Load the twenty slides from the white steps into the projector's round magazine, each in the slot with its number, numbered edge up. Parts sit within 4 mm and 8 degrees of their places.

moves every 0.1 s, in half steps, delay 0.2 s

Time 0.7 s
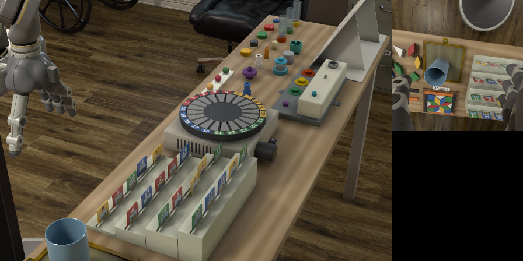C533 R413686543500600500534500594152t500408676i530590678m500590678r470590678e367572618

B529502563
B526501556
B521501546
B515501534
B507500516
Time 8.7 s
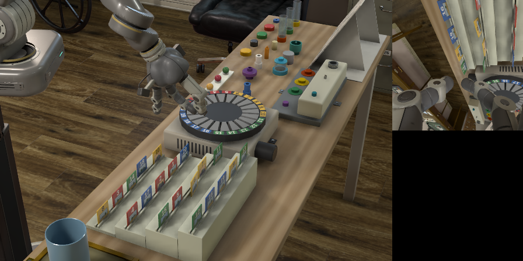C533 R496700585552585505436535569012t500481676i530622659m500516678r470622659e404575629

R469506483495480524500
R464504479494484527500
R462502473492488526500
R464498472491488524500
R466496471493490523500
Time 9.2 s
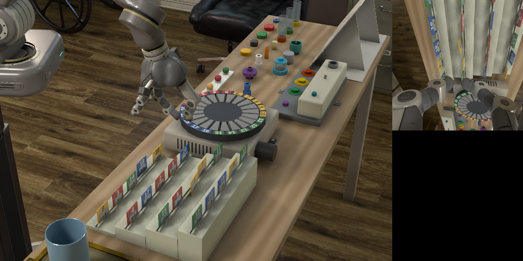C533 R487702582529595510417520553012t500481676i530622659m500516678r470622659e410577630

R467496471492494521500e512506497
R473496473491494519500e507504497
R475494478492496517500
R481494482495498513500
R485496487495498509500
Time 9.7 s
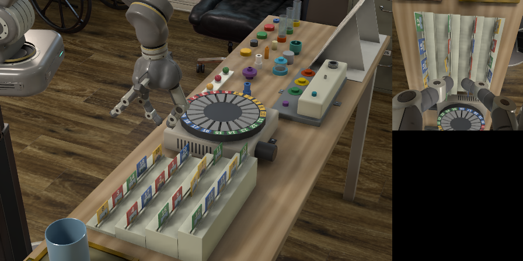C533 R476700573506600503410504544012t500481676i530622659m500516678r470622659e413578630

R492498491496498506500
R496498495
hold
hold
hold
R500496504
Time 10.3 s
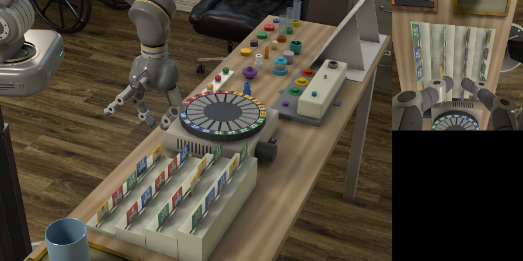C533 R473700570500600500409500543012t500481676i530622659m500516678r470622659e414579630

R500498511
R501518522
R501542532
R502564539
R501578543
R501584543
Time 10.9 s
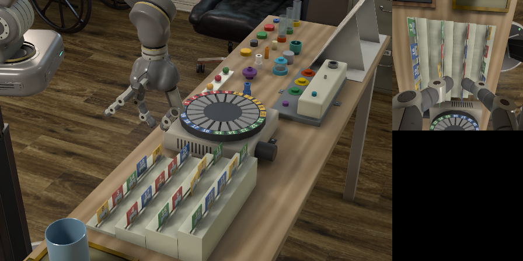C533 R473704574500600500409500542012t500481676i530622659m500516678r470622659e415579631

R501584541e545526513
R500584539
R500586539
R500582535500502500500
R500576530
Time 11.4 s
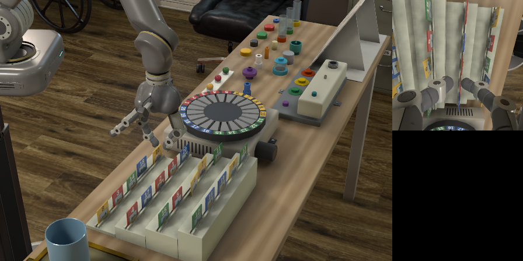C533 R474727586500600500409500542012t500481676i530622659m500516678r470622659e426586634

R502564523
R500550515
R500534509
R498520505
R499508503
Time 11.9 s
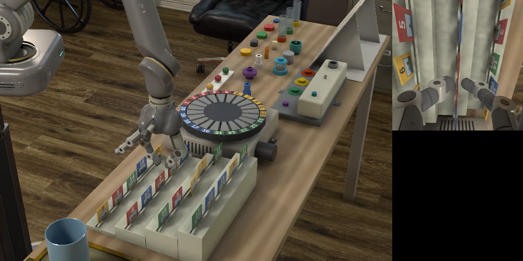C533 R474747593500600500410500543012t500481676i530622659m500516678r470622659e437595633

hold
hold
R502508499
R502518499500498500500
R502522499
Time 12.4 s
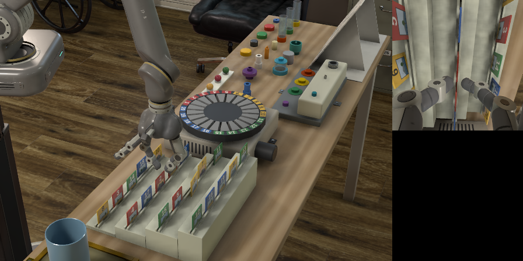C533 R474750594500600500410500543012t500481676i530622659m500516678r470622659e438596632

R500520500t500505500i500502498m500497500r500502498
R500512500m500496500
R500506500t500505500m500496500
Rt500505500m500496500
Rt500505500m500496500
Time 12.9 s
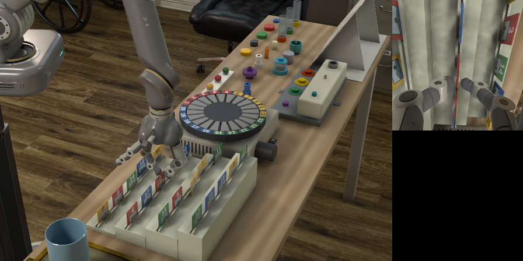C533 R474754594500600500409500542009t500483676i530622659m500515678r470622659e441600630

Rt500505500m500496500
Rt500502499m500497499
R500498500t500506497i500501499m500490496r500501499
R500488500t500509495i500496503m500484492r500496503
R501470502t500511495i500493506m500483492r500493506
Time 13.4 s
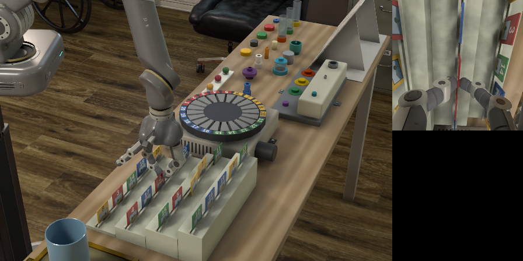C533 R474755594500600500409500542000t500488677i530621660m500511679r470621660e441600630

R501444508500496500500t500511495i500492506m500482492r500492506
R504424518500488500500i500495504m500483492r500495504e456454528
R509426540499478503500i500496503r500496503e457458545
R516436561499470503500i500495503r500495503e466468561
R521450578500466504500i500497502r500497502
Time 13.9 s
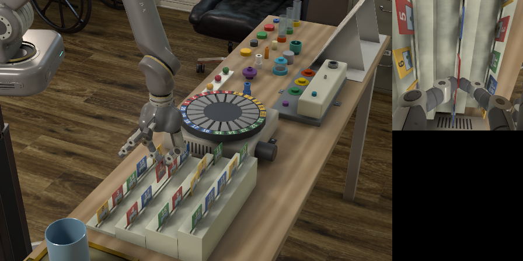C533 R475743596500600500408500538000t500489676i530612668m500510678r470612668e434592635

R523464586500466504500e479484557
R523474586499466503500i500497502r500497502e484492557
R523482588499466503500
R525488592501466502500i500498501r500498501e491500550
R523490593502466504500e495506553
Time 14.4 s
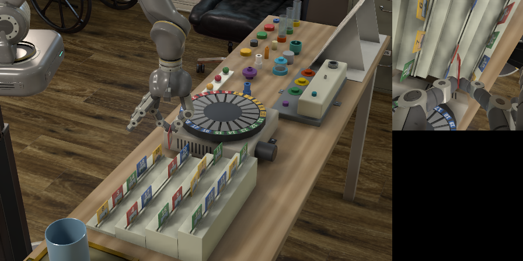C533 R480730617498600499400498508000t500489676i530607671m500510678r470607671e426586651

R523494593500466504500
R525498592499466503500i500498501r500498501
R522502591501466502500e499514548
R522504591501466502500e502516549
R523508593501466502500i500497501r500497501e504518540
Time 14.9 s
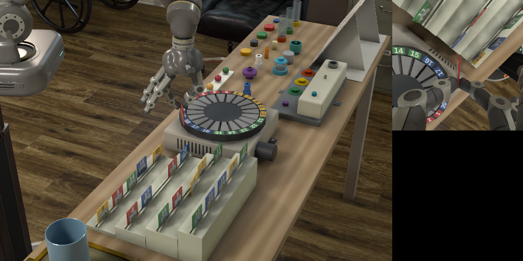C533 R487728643496600497403495475000t500489676i530605672m500510678r470605672e424587664

R525510592501466502500
R525512592501466502500i500497501r500497501e507524545
R523514588501466502500i500496502r500496502e505528552
R521518587501468502500i500495502r500495502
R519520579501472502500
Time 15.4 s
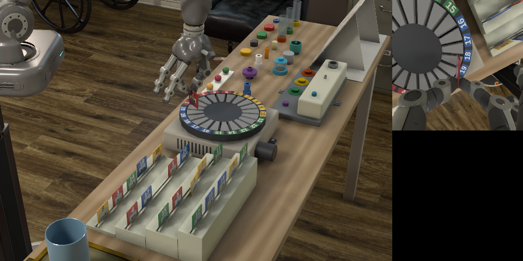C533 R493729666495600495415493447000t500489676i530601674m500510678r470601674e426593677

R515522559500482500500
R511524539502492499500
R504522520
R502518505500500500500
hold
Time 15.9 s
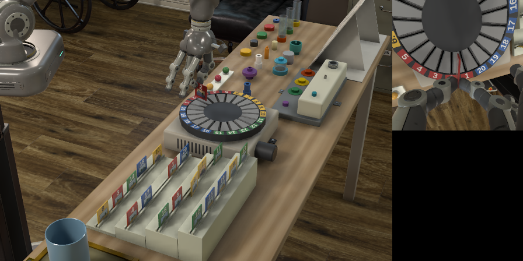C533 R498736687494600494431491428000t500489676i530595676m500510678r470595676e429601687

R499502498
hold
hold
R500500500
R501500502500498496500
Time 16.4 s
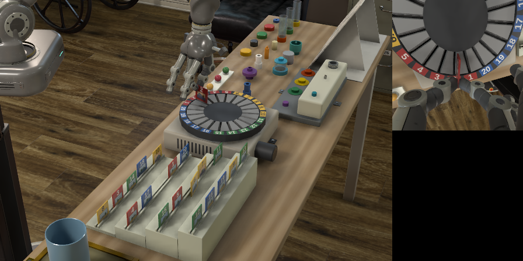C533 R498738688494600494431491428000t500489676i530595676m500510678r470595676e430602688

R502502504501498493500e489496509
R502502504502500495500
R501504502e495504513
R502508499
R500510500
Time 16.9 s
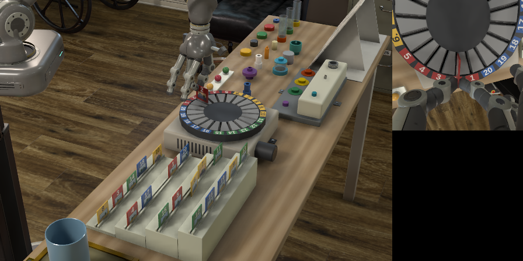C533 R498739689497600495432494427000t500489676i530595676m500510678r470595676e428602689

R500510500
R499510498
R500512500
R500512500
R500510500
